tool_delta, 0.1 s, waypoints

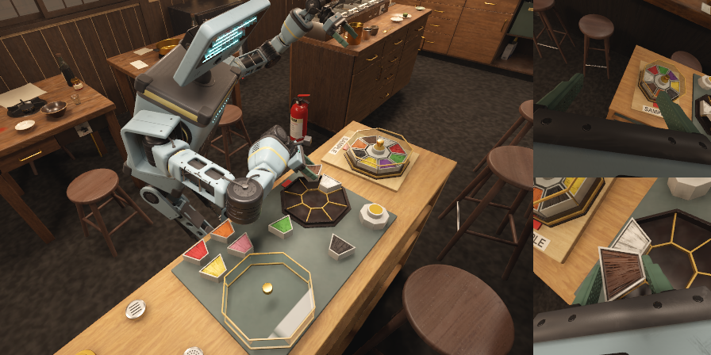R 141 762 849, 67 74 2, 3 0 -100, 58. L 339 474 1359, 70 57 -42, -51 -1 -86, 110. Base. Camera 855, -3 68 73, 100 4 0

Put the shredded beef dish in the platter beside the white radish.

R499500501500500500492 L500501500500500501500 B500500500
